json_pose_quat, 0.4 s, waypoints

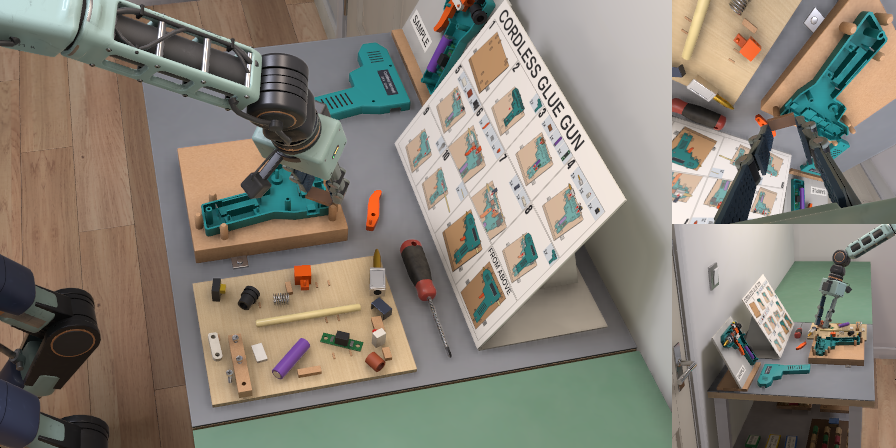R 561 -103 928, 27 34 -90, -78 63 1, 36. Base. Camera 338 -1027 1880, 17 66 -73, 97 -23 3
{"arm": {"position": [0.561, -0.103, 0.928], "rotation": [0.199, -0.422, 0.879, 0.099], "gripper": 0.036}, "base": [0.000, 0.000, 0.000]}

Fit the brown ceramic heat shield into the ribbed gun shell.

{"arm": {"position": [0.559, -0.047, 0.929], "rotation": [0.152, -0.736, 0.633, 0.184], "gripper": 0.031}}
